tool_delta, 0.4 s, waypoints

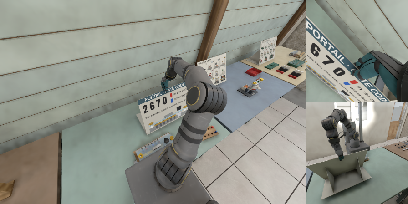R 87 492 552, 17 94 -29, -47 34 81, 0, tips 13 33 104, 20 43 105, 4 43 105. Base. Camera 763, 0 74 68, 100 0 0

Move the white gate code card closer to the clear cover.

R500468495489500500500t503523489i496487494m500488493 B500500500
